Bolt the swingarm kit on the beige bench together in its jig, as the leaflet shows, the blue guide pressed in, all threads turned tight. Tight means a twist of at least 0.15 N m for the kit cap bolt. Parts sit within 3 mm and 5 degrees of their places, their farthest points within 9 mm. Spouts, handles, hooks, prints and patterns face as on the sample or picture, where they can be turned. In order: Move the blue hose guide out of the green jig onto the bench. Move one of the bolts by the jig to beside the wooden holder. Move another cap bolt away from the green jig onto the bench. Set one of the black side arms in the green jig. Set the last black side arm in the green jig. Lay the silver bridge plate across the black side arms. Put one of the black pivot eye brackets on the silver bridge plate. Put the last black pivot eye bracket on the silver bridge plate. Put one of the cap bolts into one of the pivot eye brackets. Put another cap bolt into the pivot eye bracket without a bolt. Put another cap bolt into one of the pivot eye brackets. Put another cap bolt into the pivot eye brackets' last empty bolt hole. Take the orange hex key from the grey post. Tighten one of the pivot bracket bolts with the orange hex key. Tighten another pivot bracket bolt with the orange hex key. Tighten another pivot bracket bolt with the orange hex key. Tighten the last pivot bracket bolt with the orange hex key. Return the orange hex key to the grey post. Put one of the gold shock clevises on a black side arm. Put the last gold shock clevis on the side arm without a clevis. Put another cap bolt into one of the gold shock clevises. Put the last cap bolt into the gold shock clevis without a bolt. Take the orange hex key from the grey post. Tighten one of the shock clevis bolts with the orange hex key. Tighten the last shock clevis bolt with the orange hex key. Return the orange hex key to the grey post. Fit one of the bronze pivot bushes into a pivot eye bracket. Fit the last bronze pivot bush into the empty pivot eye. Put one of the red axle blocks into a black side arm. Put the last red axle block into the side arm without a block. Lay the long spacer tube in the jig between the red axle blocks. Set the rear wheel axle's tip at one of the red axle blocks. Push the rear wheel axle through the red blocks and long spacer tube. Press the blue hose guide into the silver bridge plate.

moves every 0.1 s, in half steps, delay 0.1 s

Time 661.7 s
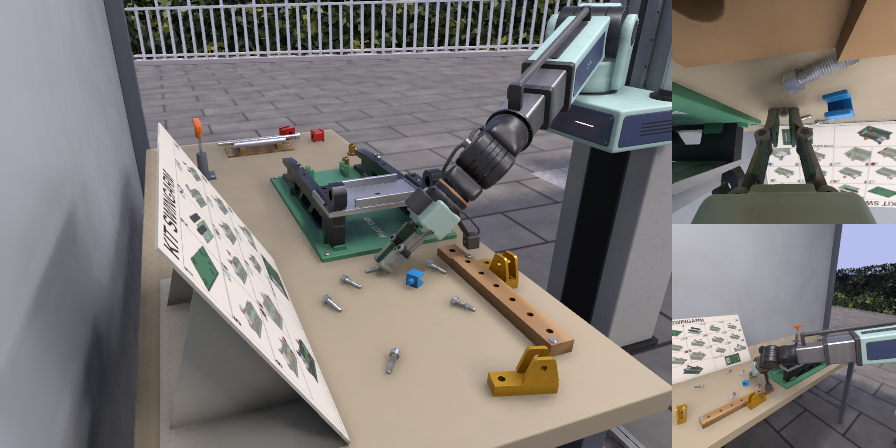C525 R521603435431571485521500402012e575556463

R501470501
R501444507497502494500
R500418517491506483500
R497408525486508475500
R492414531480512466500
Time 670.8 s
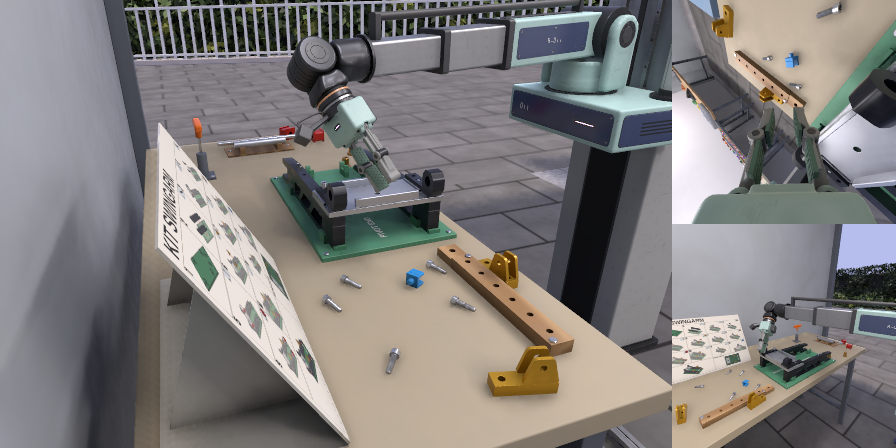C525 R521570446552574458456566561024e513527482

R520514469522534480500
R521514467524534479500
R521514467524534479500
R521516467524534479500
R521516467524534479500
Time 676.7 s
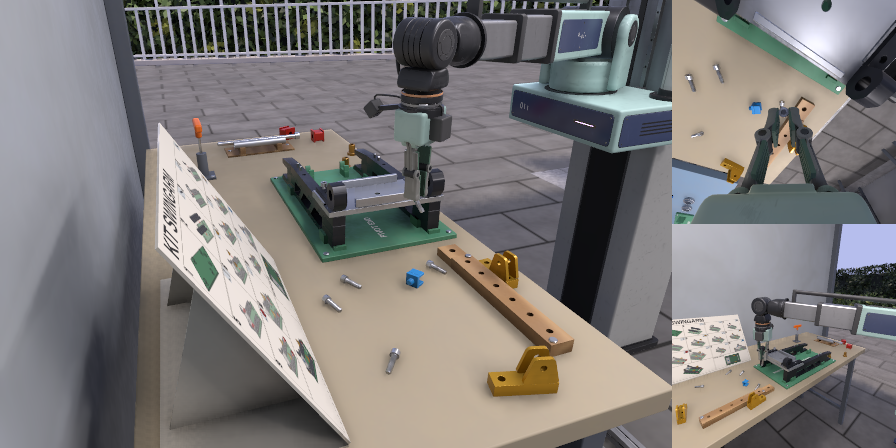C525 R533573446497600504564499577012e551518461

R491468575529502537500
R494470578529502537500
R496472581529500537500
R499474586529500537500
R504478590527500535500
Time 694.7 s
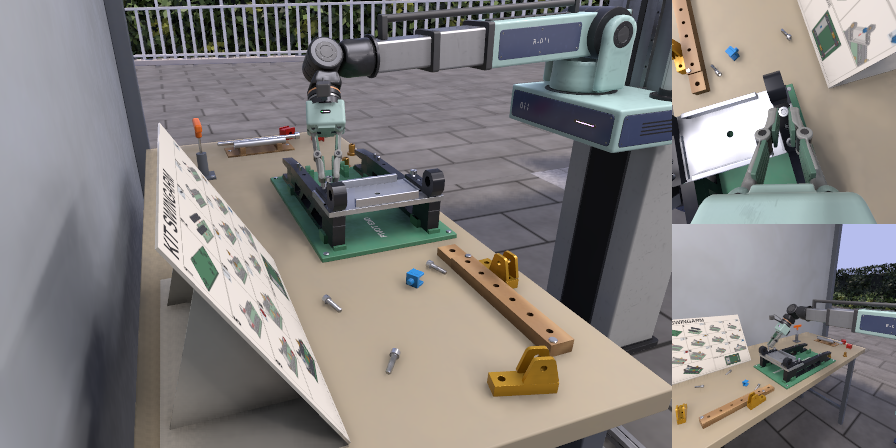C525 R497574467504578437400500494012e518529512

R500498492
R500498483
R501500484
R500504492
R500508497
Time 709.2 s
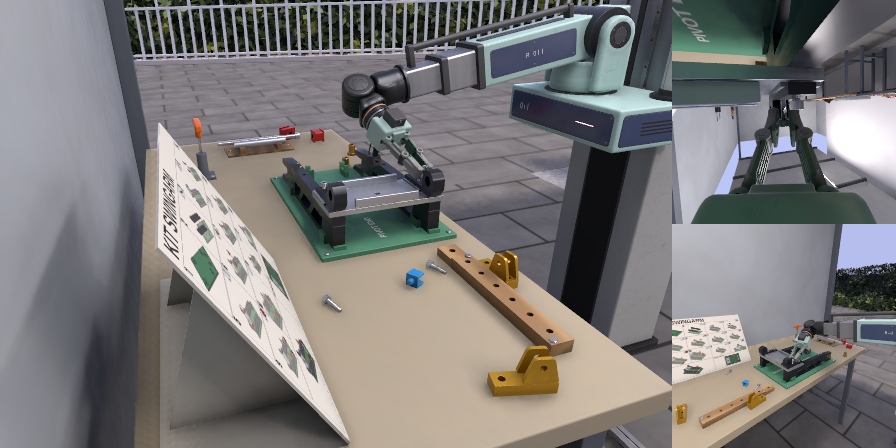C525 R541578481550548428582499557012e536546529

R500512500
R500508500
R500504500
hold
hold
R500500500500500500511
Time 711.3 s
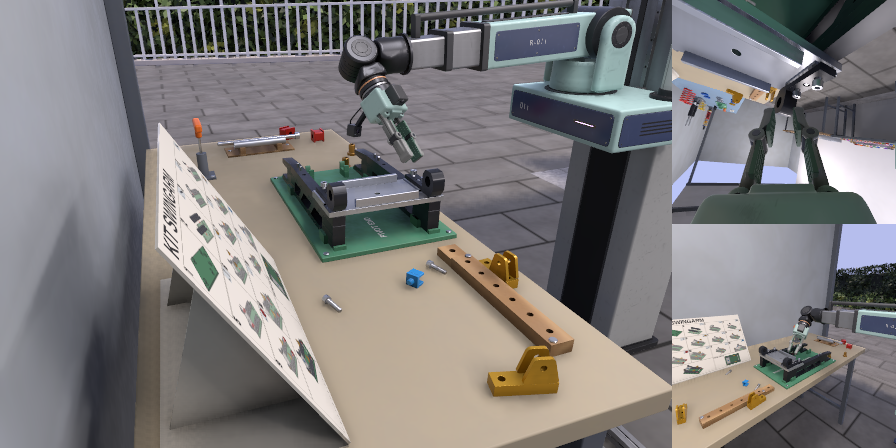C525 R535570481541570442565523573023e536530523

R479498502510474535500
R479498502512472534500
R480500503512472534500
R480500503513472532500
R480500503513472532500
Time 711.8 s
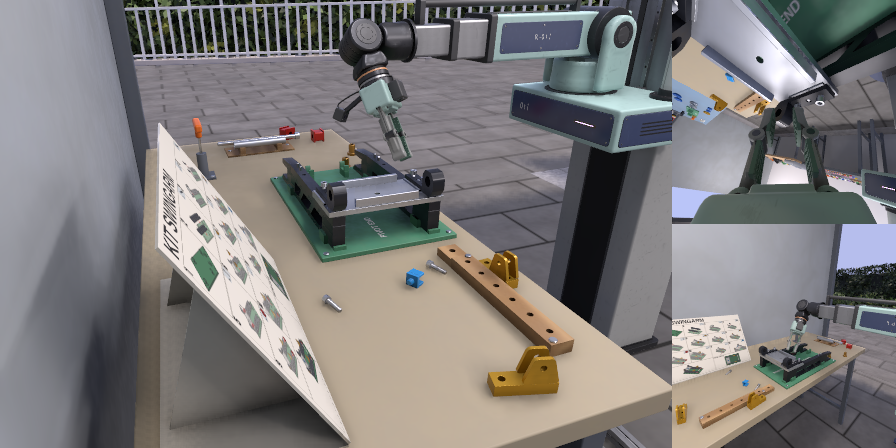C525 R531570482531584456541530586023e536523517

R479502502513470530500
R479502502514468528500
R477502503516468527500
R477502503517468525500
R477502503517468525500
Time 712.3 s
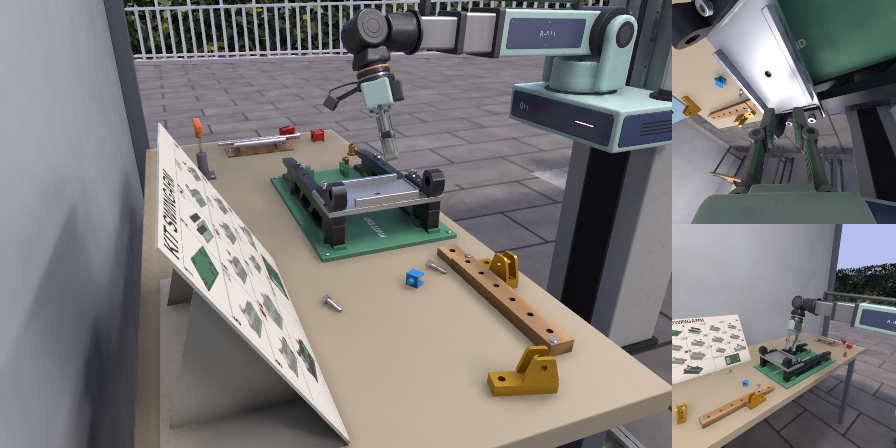C525 R526570482520594471514526595023e537518510

R477504503519468524500
R477506503519466524500
R476508504520466522500
R475508503521466521500
R472514503520468520500
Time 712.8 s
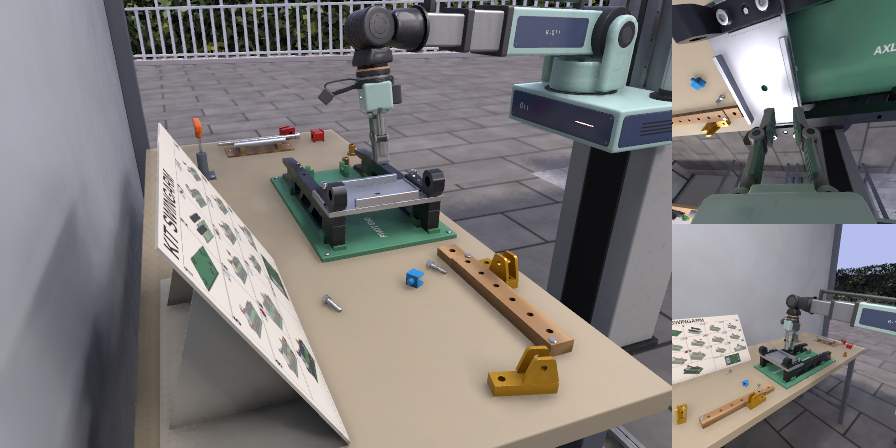C525 R521571483508599488485513598023e538516503

R470520502519472515500
R473528502514480511500
R482532502509488506500
R492528503
hold
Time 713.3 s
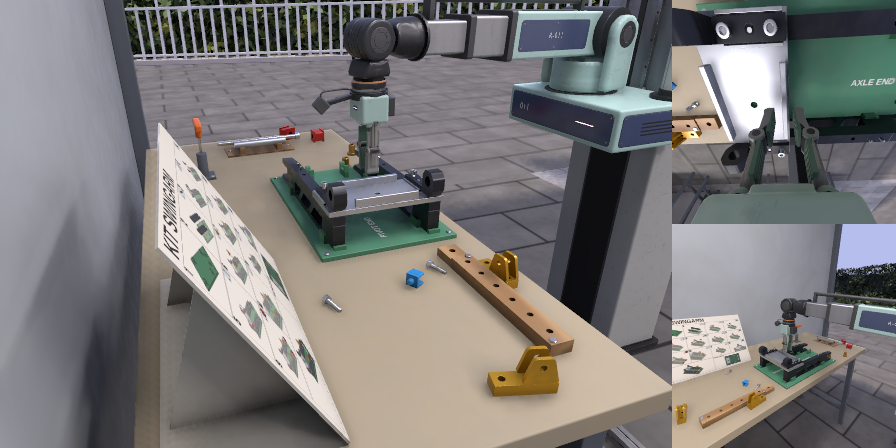C525 R516576484500600500468500595023e538520496

R500506500
hold
hold
R500512500
R500524500
R500532500
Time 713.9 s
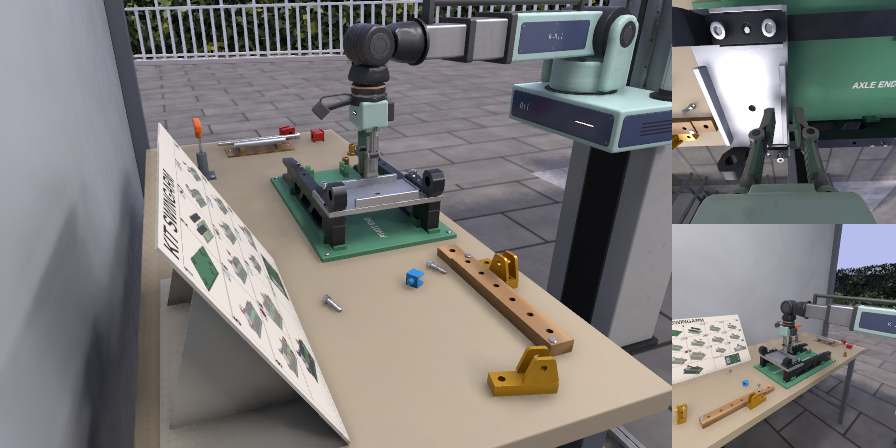C525 R516578484500600500468500595023e537522496

R500528500
R500518500
hold
hold
hold
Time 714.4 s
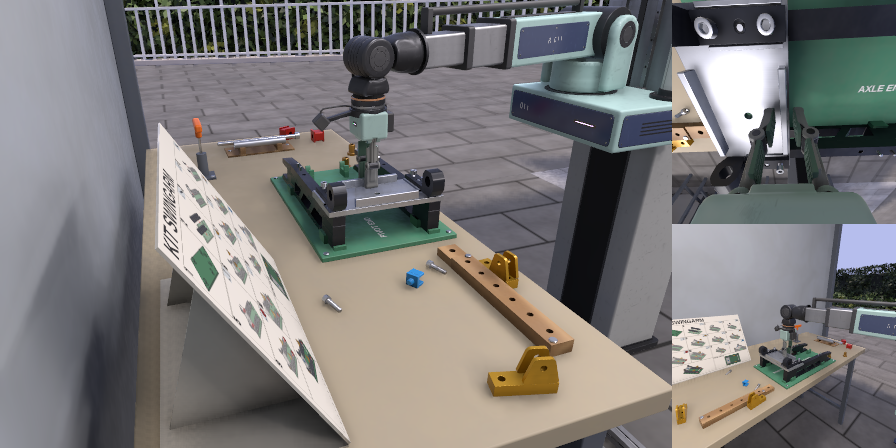C525 R516583484500600500468500595023e537526496

R500500500500500500477
hold
hold
hold
hold
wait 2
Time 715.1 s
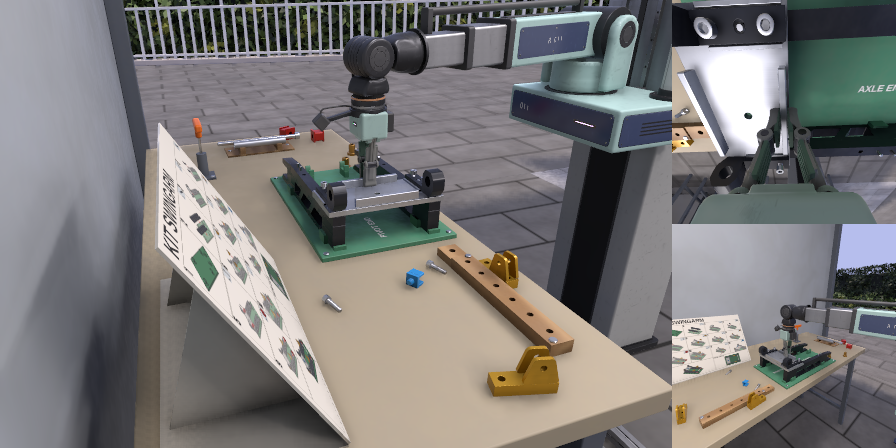C525 R516583484500600500468500595008e537526496

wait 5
R499500499
R497502497
hold
R494502497
hold
hold
R494500497
R494498497
R494496497
R496494499
R496492499
R497490497
R497488497
hold
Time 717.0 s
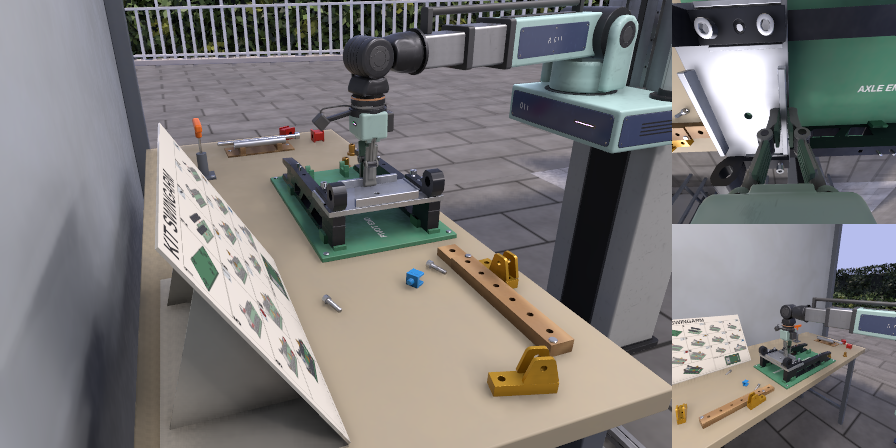C525 R516583484500600501468499595008e537526496

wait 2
R496494499
R494496497
R491496497
R491498497
R491500497
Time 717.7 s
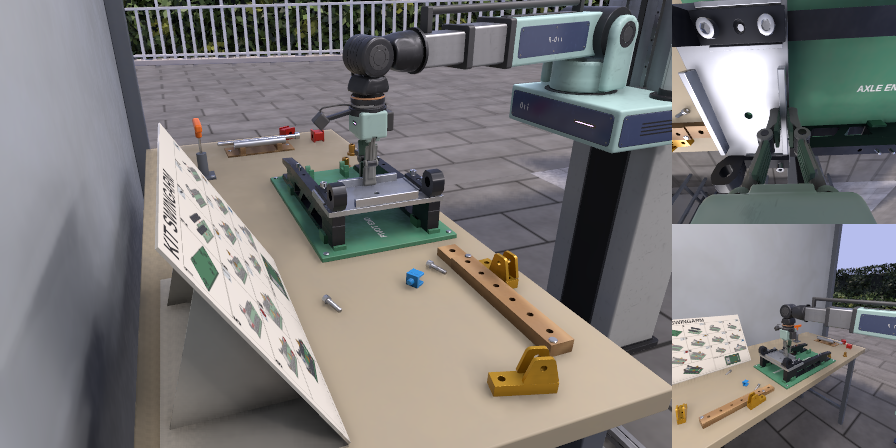C525 R516582484500600501468499595008e537525496

hold
hold
R490502496
hold
R487500496
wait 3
R490502496
R493504496
R496504499
R499504499
hold
hold
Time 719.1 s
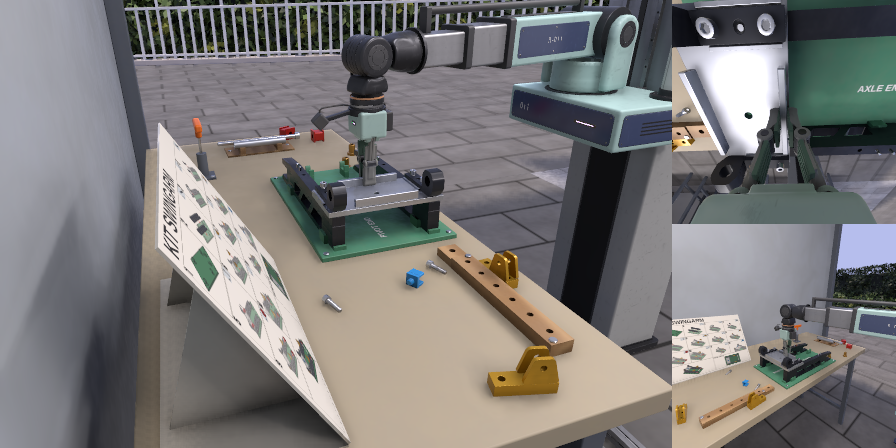C525 R515583484501600500468500595008e537526496

R500506500
R501508501
R503510500
R504508501
hold
hold
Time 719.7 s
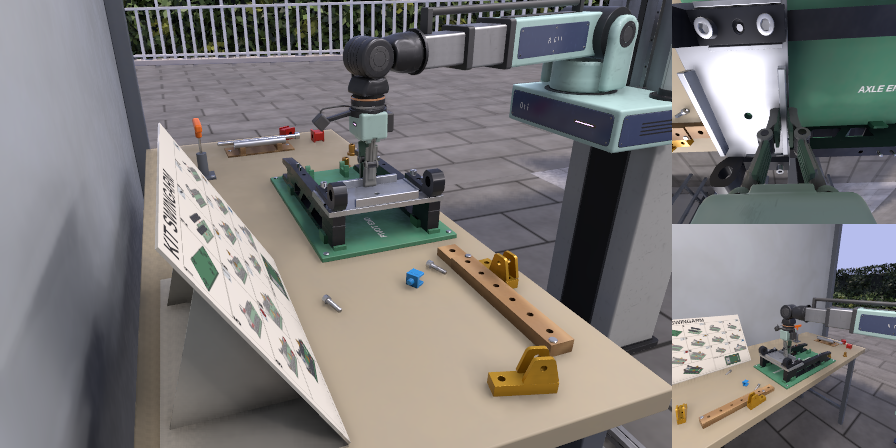C525 R516583484500600500468500595008e537526496

R504510501500500500528
hold
hold
hold
hold
hold
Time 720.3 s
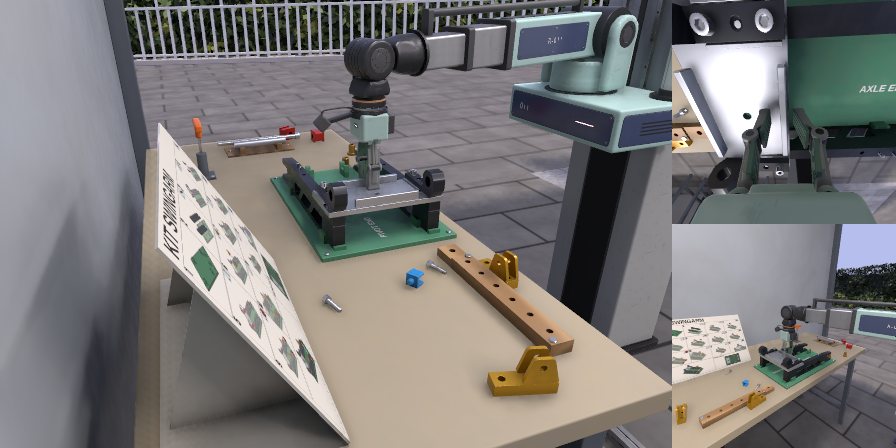C525 R516584484500600500468500595034e538527497

R500492500
R500474500
R492454506500504500500
R479442516500512500500
R459446530500522500500
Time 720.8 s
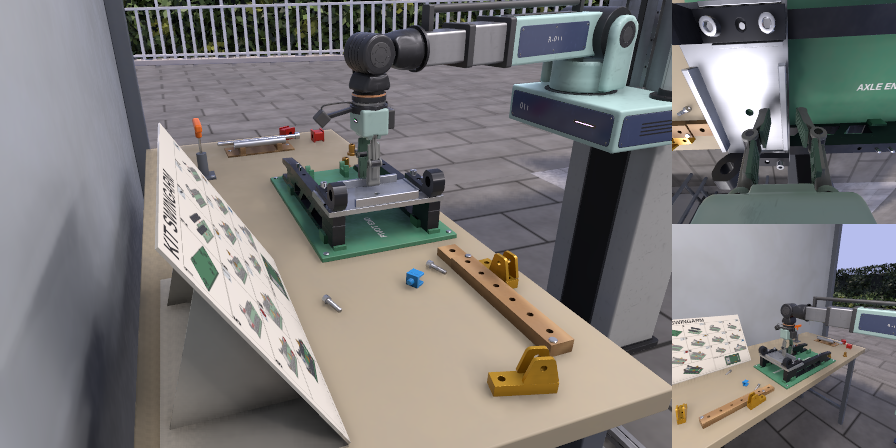C525 R516580484500600500469500595035e538524497

R437456544500532500500
R421466554500540500500
R413472563500544500500
R411478564500546500500
R411480564500546500500
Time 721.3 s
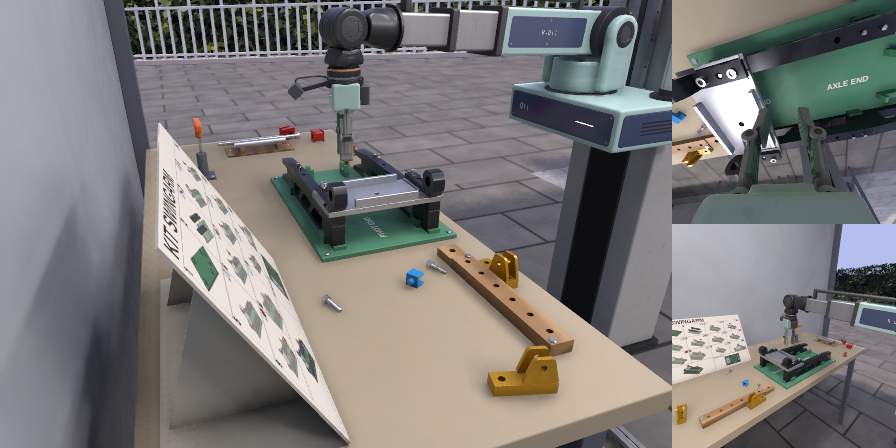C525 R503571494500600500492500600036e525515504

R410482563500546500500
R409482564500546500500
R409484564501546501500
R407486566501544501500
R407486566501544501500
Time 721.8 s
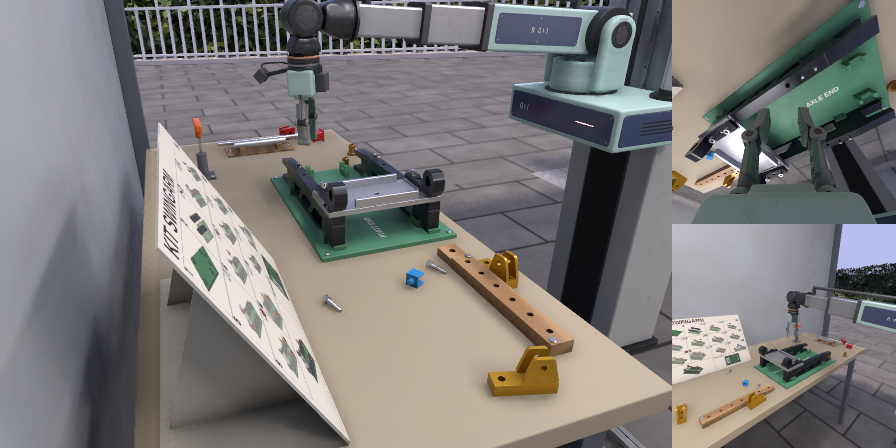C525 R483567508500600499527501596036e507512516

R406486567500544500500
R406488567500546500500
R406488567500546500500
R404490569500546500500
R402490572500544500500
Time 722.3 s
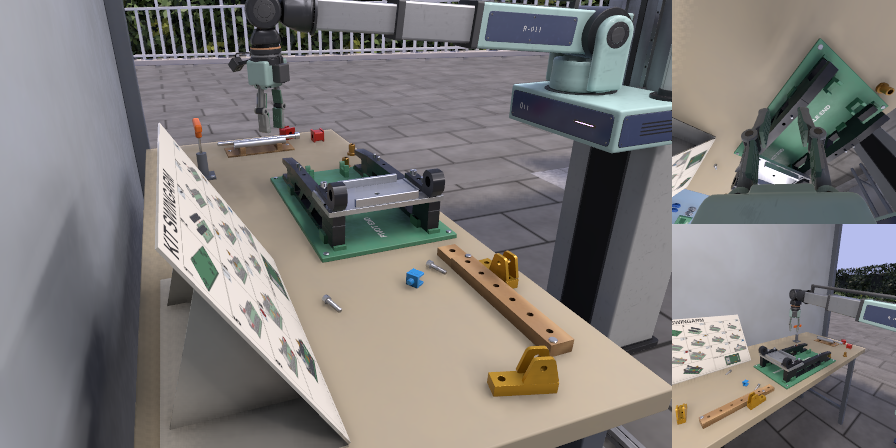C525 R463564523500600500557500582036e487509528

R399490572500544500500
R396492574501544501500
R395492576501544501500
R395494576501544501500
R393496577500542500500
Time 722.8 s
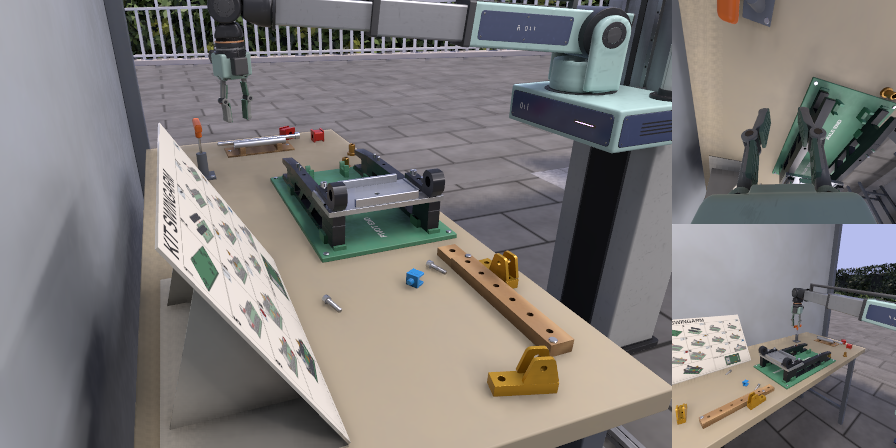C525 R441562539500600500581500558036e466507542

R395500576500538500500
R399504572500530500500
R409510564500520500500
R428516550
R456524533501504501500
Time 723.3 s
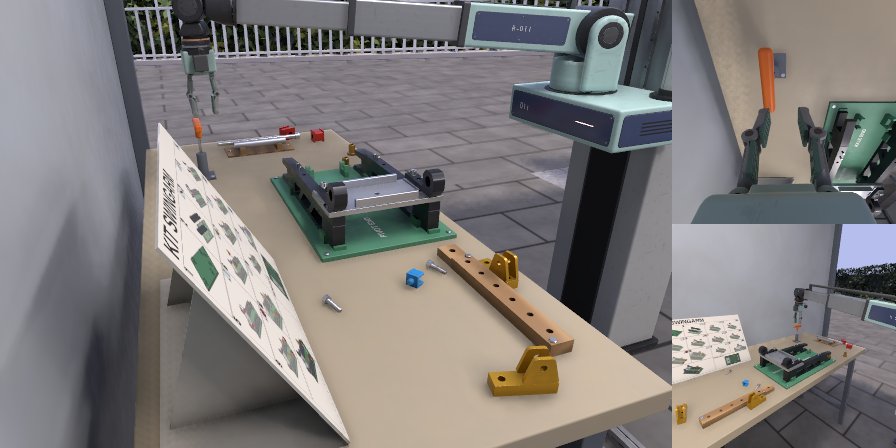C525 R419562555500600499594500535036e444507556

R479522516
hold
R497504500500500500500
R500502500
hold
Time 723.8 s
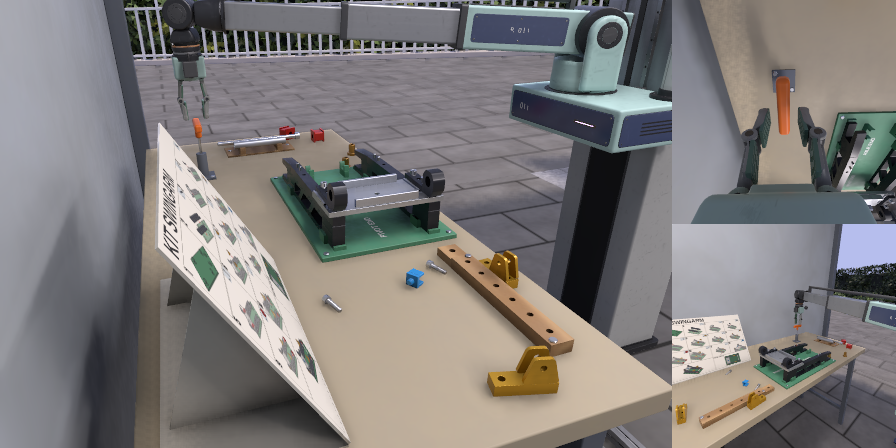C525 R413565559500600500594500533036e438510560

hold
R500518500
R500536500500502500500
R499552499
R499556499
R501548499
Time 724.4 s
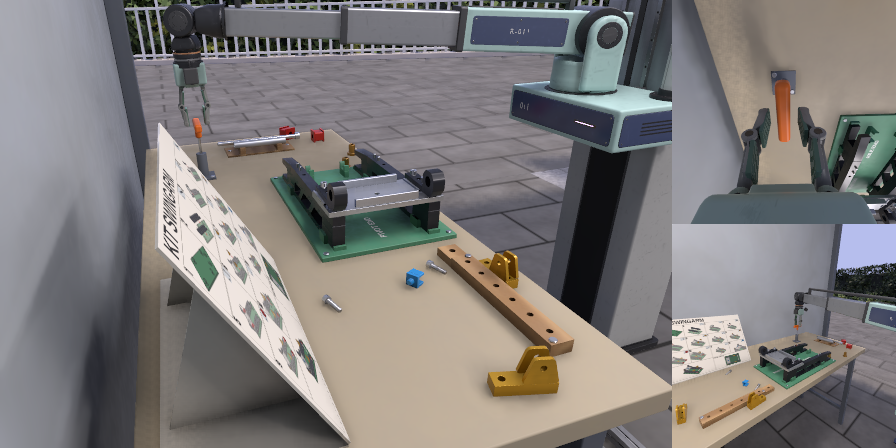C525 R413570559500600500595500533036e438515560

R500538500
R500524500
R500510500
hold
hold
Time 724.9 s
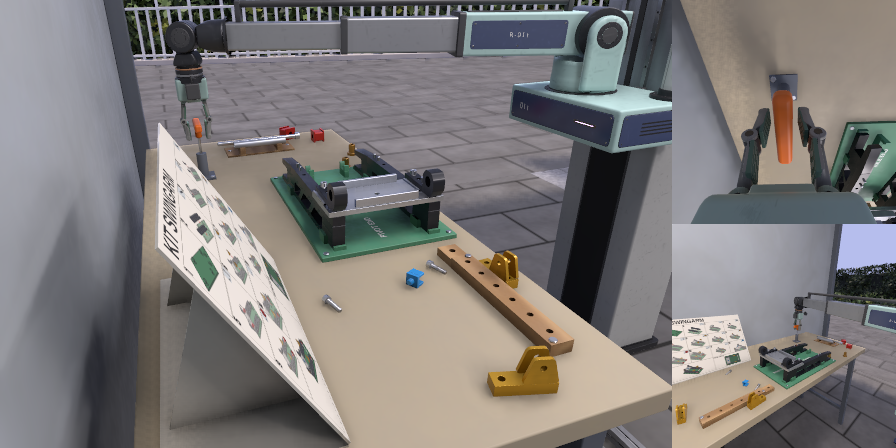C525 R413578559500600500595500533036e438522560

hold
R500500500500502500464
hold
hold
hold
R500498500
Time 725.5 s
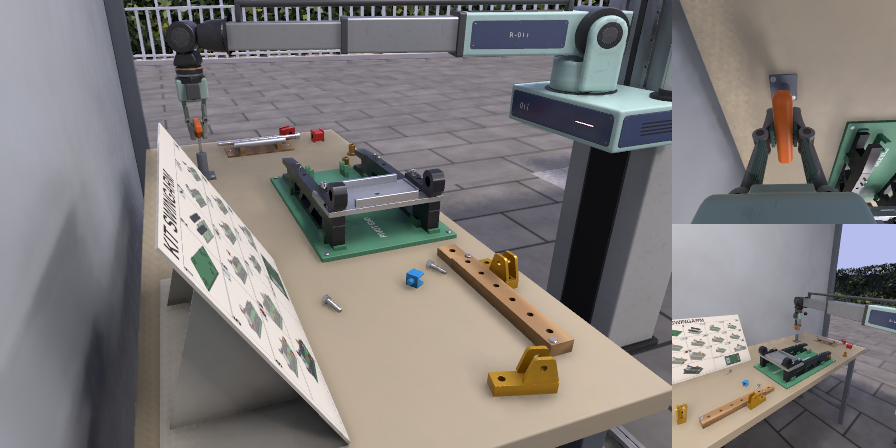C525 R413578559500600500595500532016e438521560

R500480500
R500460500
R500436500
R500424500
R500418500
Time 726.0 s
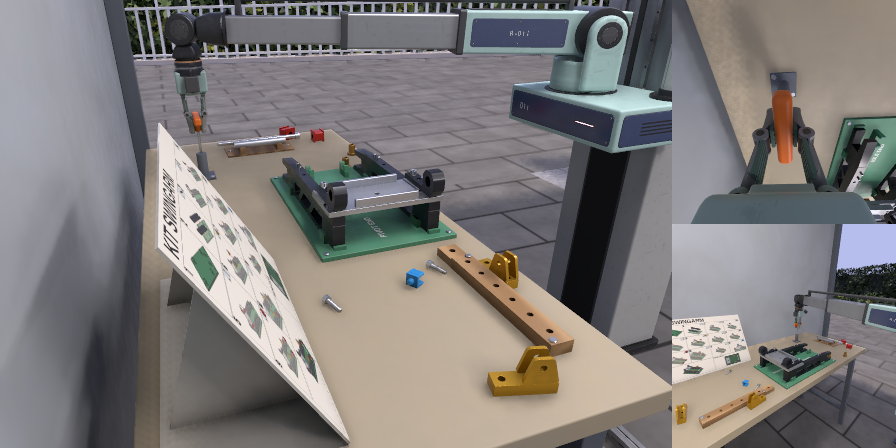C525 R413572559500600500595500532016e438516560

R501416499500498500500
R507418496500496500500
R517422489500492500500
R546436470500482500500
R576450451500472500500
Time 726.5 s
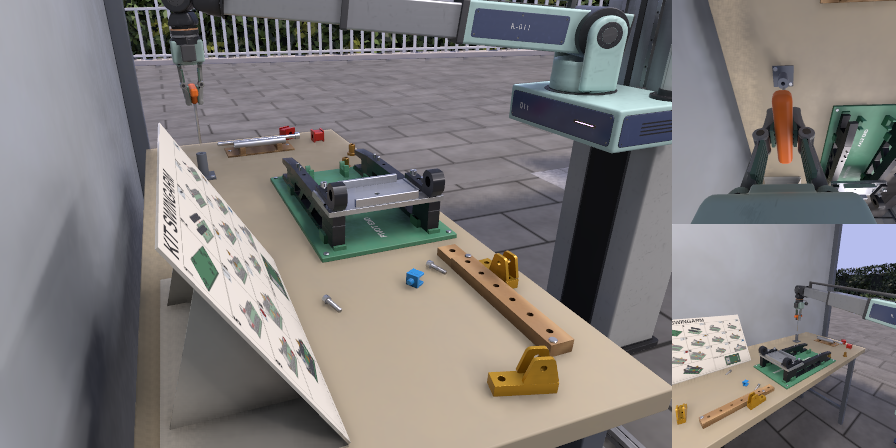C525 R414555558500600500594500534016e439501559

R600466435500462500500
R608474430500460500500
R611482427500458500500
R614486427500458500500
R614488427499458501500
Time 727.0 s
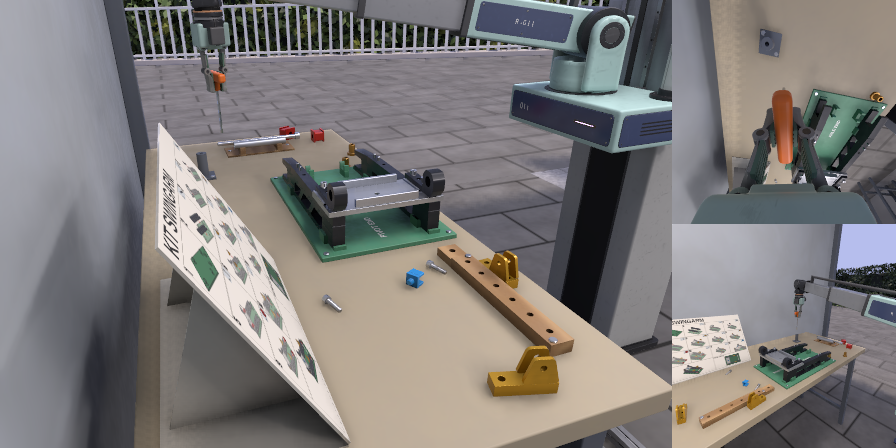C525 R434547545500600500582500557016e458494547

R613488428499458501500
R611490427499460501500
R611494427500460500500
R614496427500462500500
R614496427500462500500
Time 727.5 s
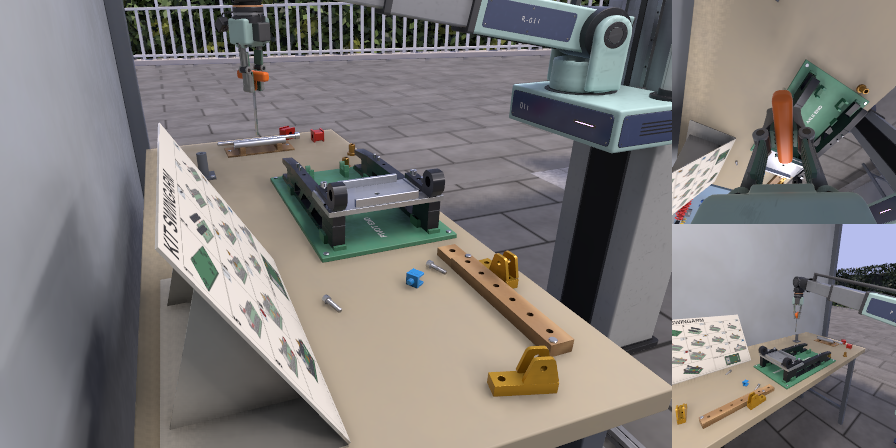C525 R458544529498600499561501579016e483492534

R614498427500464500500
R612500425500464500500
R612502425500466500500
R613506428500468500500
R607510431500474500500
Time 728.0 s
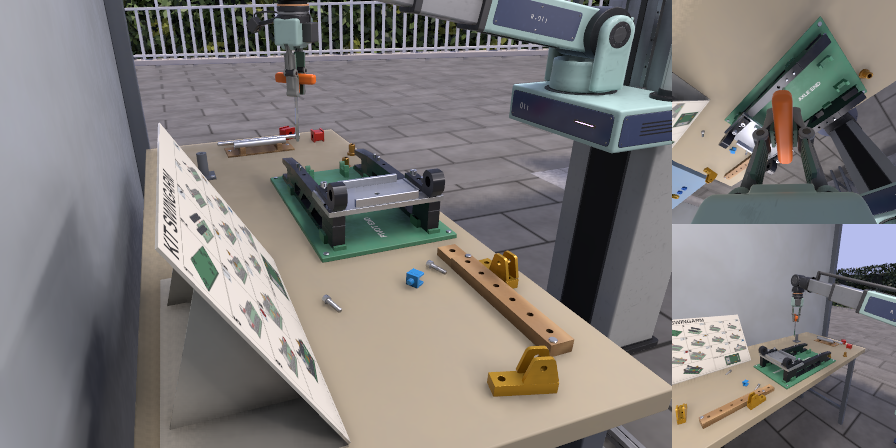C525 R483544513498600500537501593016e507493520

R597516438500482500500
R572520453
R546522470499496499500
R523518486
hold
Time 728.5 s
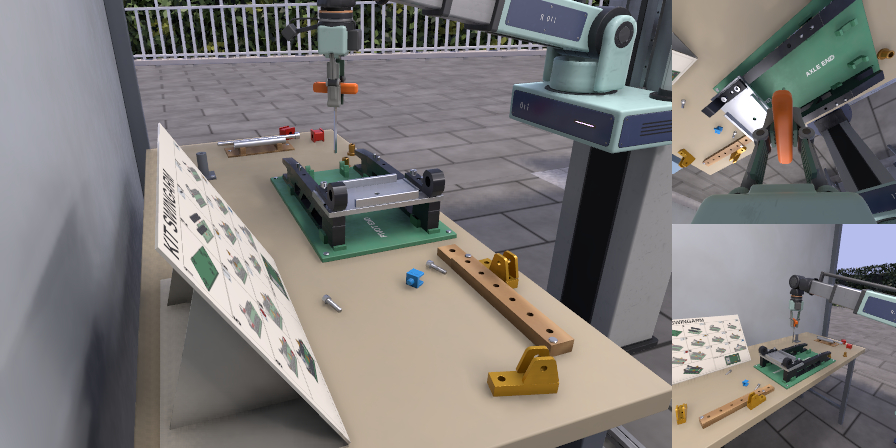C525 R501548500498600500524501597016e525496510

R501502499
hold
hold
hold
R497490494500496500500
R497482486500490500500
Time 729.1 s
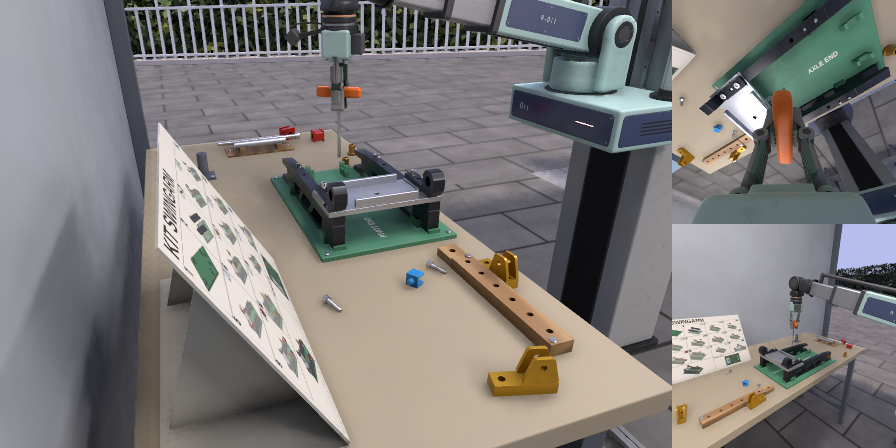C525 R502549500498600499524501597016e526497510

R491478472501480501500
R488484461501470501500
R485492452501464499500
R485498446501460499500
R484502445500460500500
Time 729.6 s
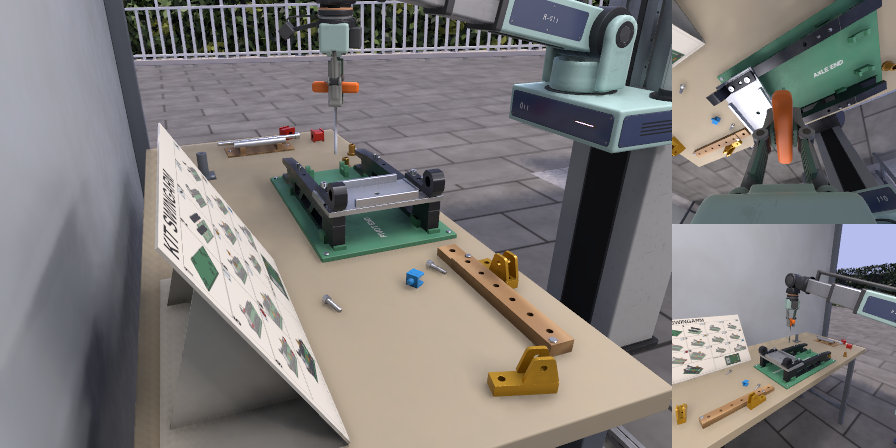C525 R501545494498600500509501600016e524494504

R483504444500460500500
R483508444500460500500
R484510445500460500500
R485514449500462500500
R487516453500466500500
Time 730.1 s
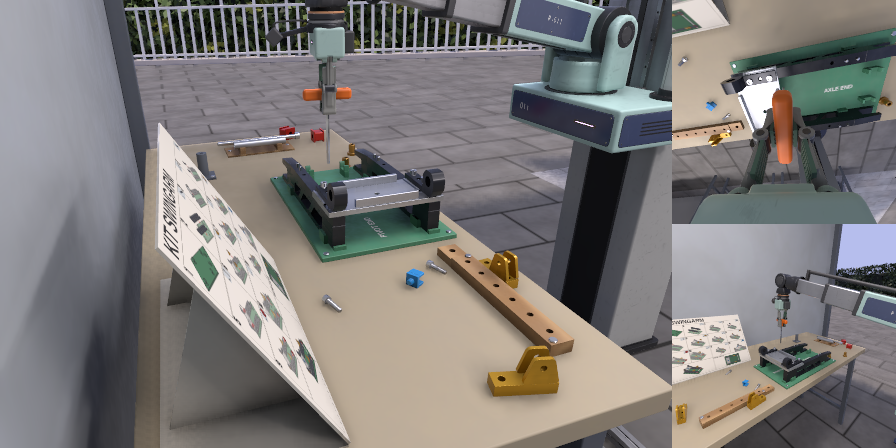C525 R497547482499600500479500598016e519495493

R490518465500474500500
R493518476500476500500
R497512489501450501500
R499504496501414501500
R500500500501386501500
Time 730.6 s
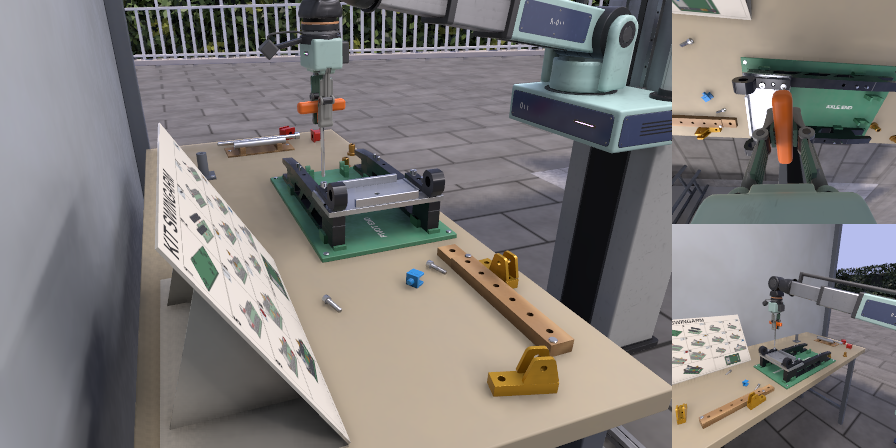C525 R495550474499600500455500589016e517498487

R500498500503376500500
R500500500503374500500
R500500500504374501500
R500500500503374503500
R500498500501374501500
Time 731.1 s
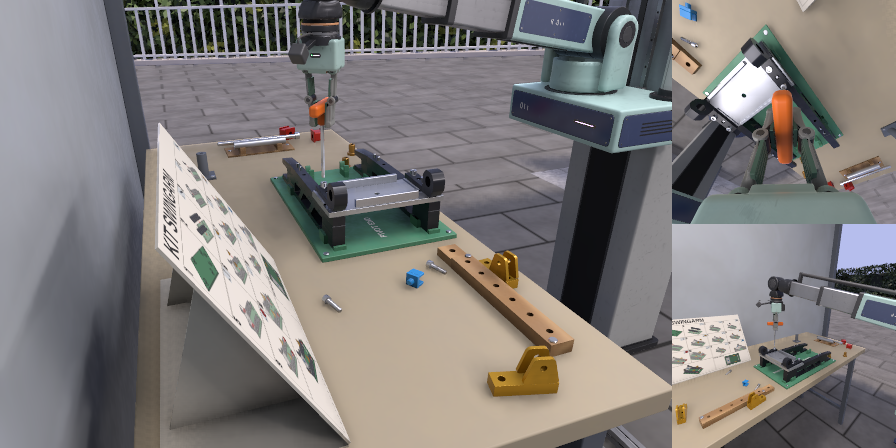C525 R495551474498600500402498521016e517498486

R500498500503372500500
R500500500503372500500
R500500500504372501500
R500500500501374501500
R500500500501374501500
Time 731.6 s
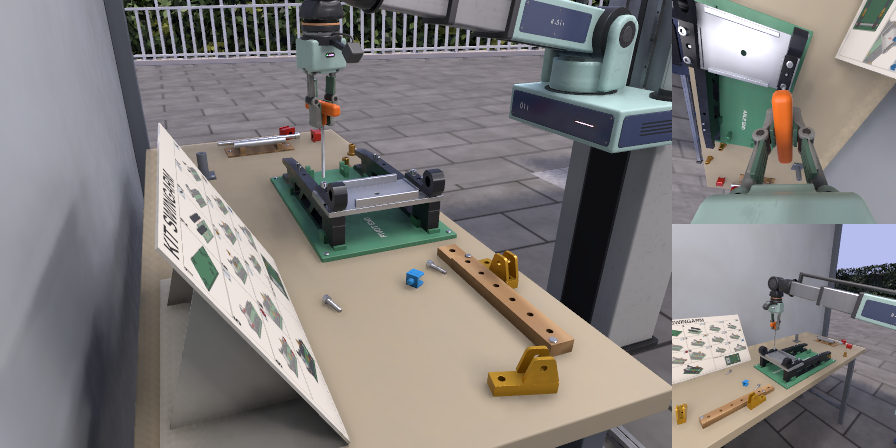C525 R495551474498600500426498433016e517498486

R500500500503374500500
R500500500503374500500
R500498500503380500500
R500498500501414501500
hold
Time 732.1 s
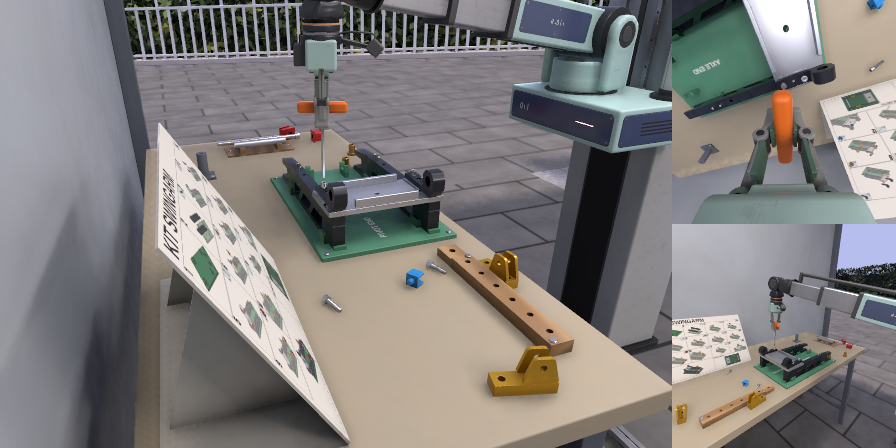C525 R495551474497600499511500401016e517498487

hold
R500500500500498500500
hold
R500502500
R501508501
R503514500
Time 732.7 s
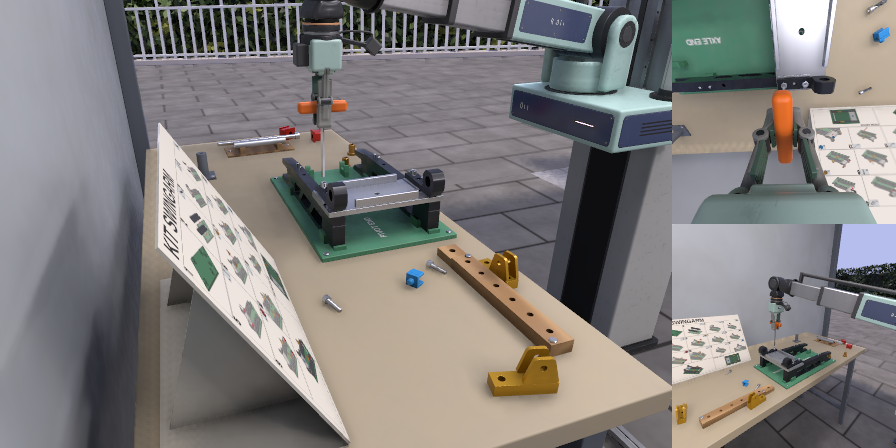C525 R495550474497600499530500405016e518498487

R503514500500510500500
R501510499500526500500
R500506500499562499500
R500502500497596500500
R499502501497620500500
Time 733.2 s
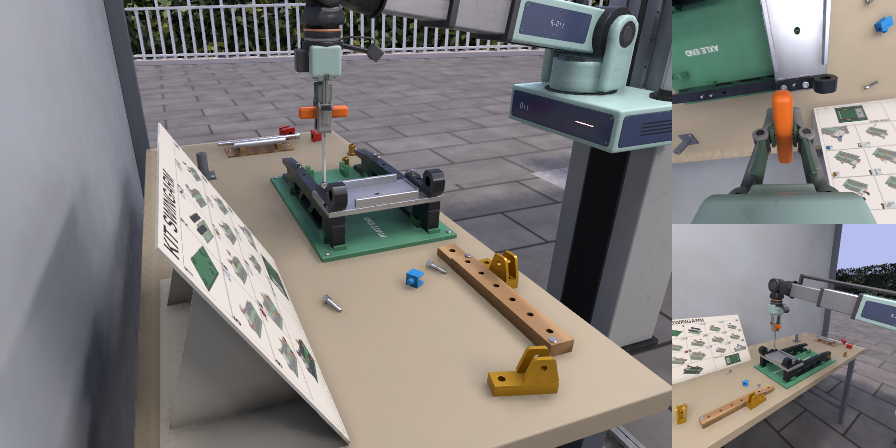C525 R495553474497600499516500401016e518500487

R500500500497628500500
R500500500499628499500
R500500500499630499500
R500500500499630499500
R500502500497630500500
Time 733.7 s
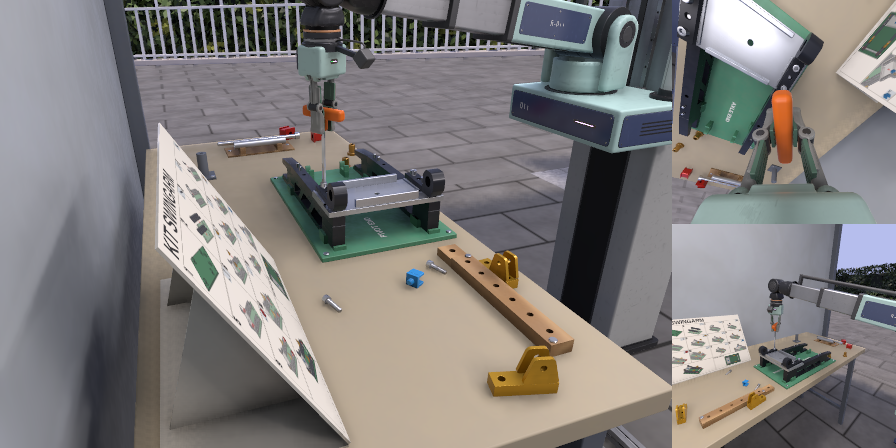C525 R495553474497600500431498428016e518500486

R500502500497630500500
R500502500497630500500
R500500500496630499500
R500500500496630499500
R500500500496630499500
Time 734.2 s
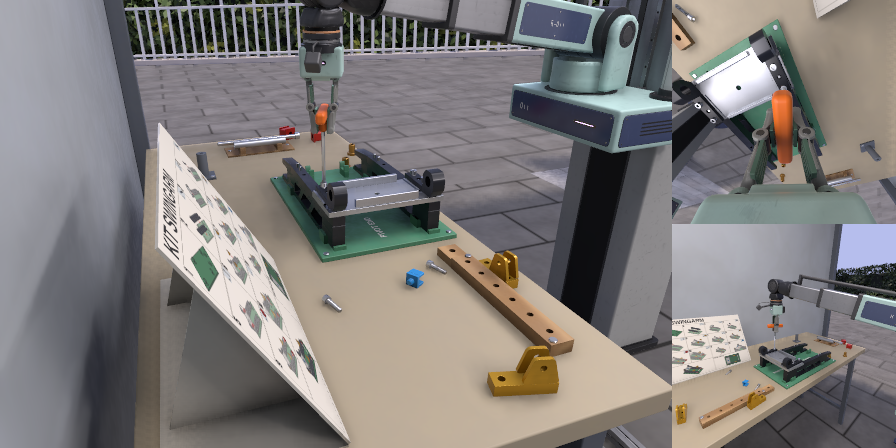C525 R495553474498600501402498517016e517501486

R500502500497624500500
R500504500499598499500
R500506500499566499500
R500506500499534499500
hold
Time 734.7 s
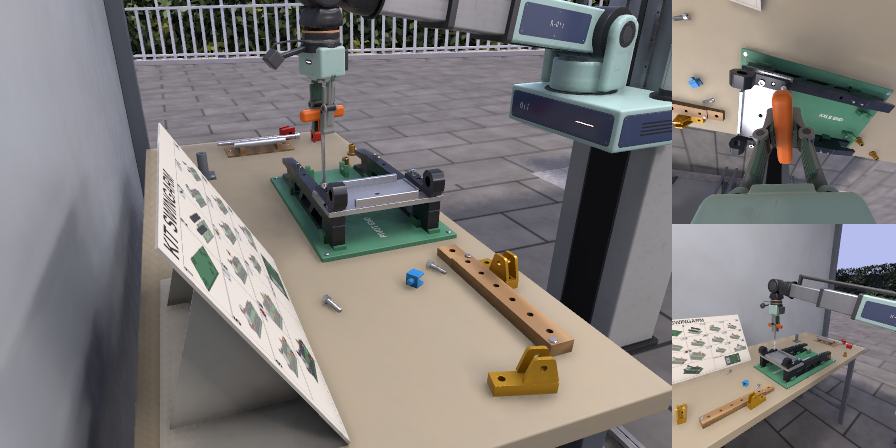C525 R495553474499600500445499584016e517501487

hold
hold
R501498499
R501492499500492500500
R500490500500458500500
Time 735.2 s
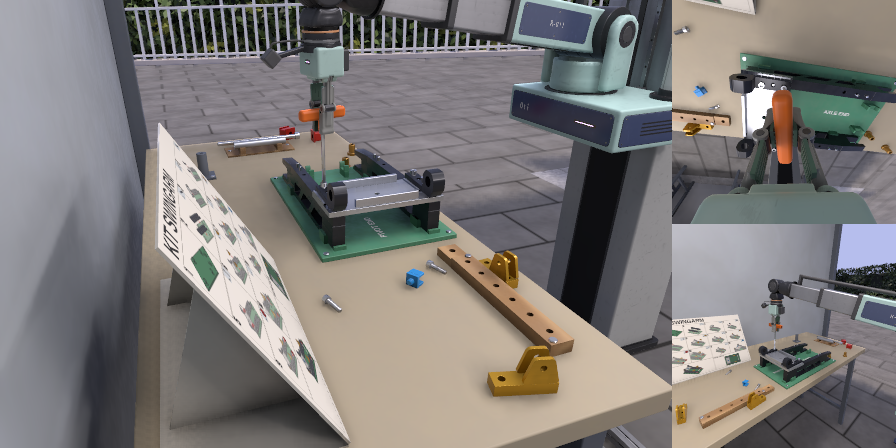C525 R495553474499600500451500587016e517501487

R500492500501420501500
R499498501501390501500
R499500499501380501500
R500500500503378500500
R500498500504378501500
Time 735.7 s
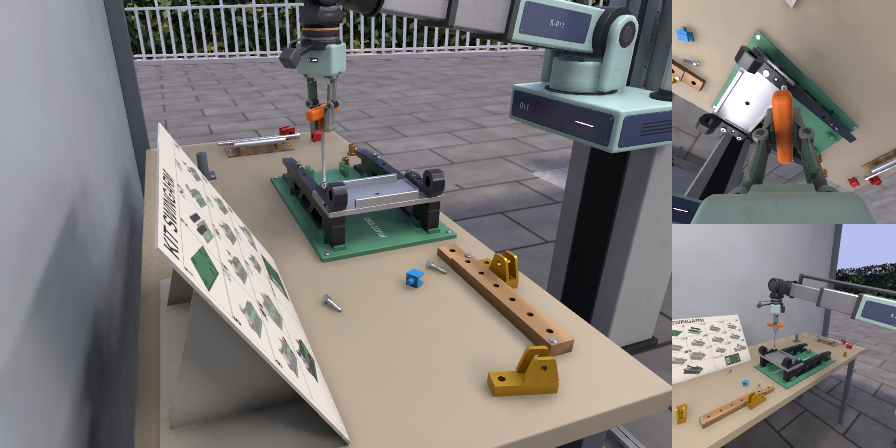C525 R495552474498600500408499539016e517500487

R500500500503378503500
R500500500501378501500
R500500500501378501500
R500500500503378500500
R500498500503378500500
